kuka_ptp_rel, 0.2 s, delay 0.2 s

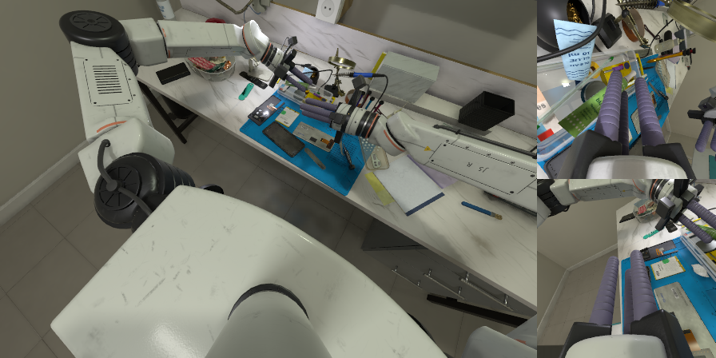R joints 98 37 70 117 27 -14 47, 493 161 166, 0 98 -20, 94 7 34, 22. L joints 102 66 63 93 143 49 -21, 679 244 77, 31 -80 -51, -11 -57 82, 24. Torso joints 583. Camera 104 34 566, 32 21 -92, 55 -83 0

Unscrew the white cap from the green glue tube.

R: PTP_REL {A1 0.20, A2 -0.82, A3 -0.33, A4 -0.07, A5 3.75, A6 0.68, A7 4.60}
L: PTP_REL {A1 3.10, A2 5.37, A3 -0.66, A4 5.23, A5 -3.28, A6 3.34, A7 0.63}
L: GRIP(13.2)
